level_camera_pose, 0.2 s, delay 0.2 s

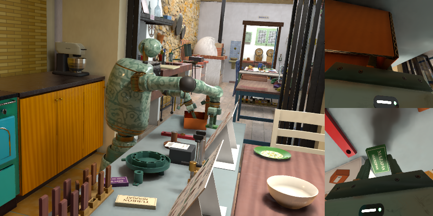R 353 511 1954, 1 100 0, 47 0 88, 48. L 290 571 2351, 47 88 1, 12 -8 99, 12. Base. Camera 1372, 1 21 98, 100 -7 0
R588628738501600500547500588048 L573643838547588501512492599012 B500500500

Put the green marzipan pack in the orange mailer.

R566621743500600500532500595046 L573643838548587505511489599009
